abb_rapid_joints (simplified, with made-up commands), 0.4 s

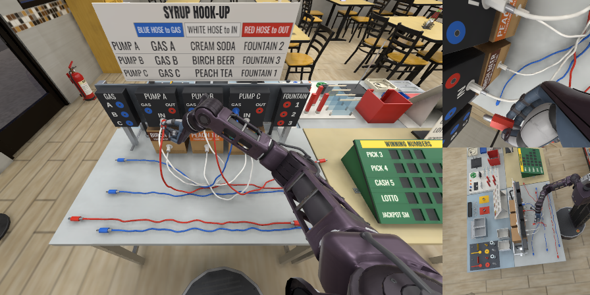R joints 57 17 -53 90 62 -64 172, 580 108 281, 44 89 -6, -2 -6 -100, 10, tips 14 26 104, 20 50 105, 6 48 105, -9 36 47, -19 35 43. Torso joints 726. Base. Head -9 49. Camera 129 -13 664, 65 -10 -75, -15 -99 0
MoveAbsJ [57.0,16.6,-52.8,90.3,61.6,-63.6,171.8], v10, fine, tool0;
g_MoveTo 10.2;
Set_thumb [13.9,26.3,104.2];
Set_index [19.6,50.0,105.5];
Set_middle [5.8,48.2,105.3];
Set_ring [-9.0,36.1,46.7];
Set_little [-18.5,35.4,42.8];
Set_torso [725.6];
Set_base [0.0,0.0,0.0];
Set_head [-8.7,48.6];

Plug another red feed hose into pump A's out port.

MoveAbsJ [56.1,11.4,-48.2,76.5,57.9,-58.5,170.0], v200, fine, tool0;
g_MoveTo 0.0;
Set_thumb [16.0,42.9,98.4];
Set_index [17.9,39.9,101.6];
Set_middle [5.0,40.3,101.4];
Set_ring [-9.1,36.2,46.4];
Set_little [-17.9,34.6,42.7];
Set_base [0.0,-0.1,0.0];
Set_head [-8.7,48.5];
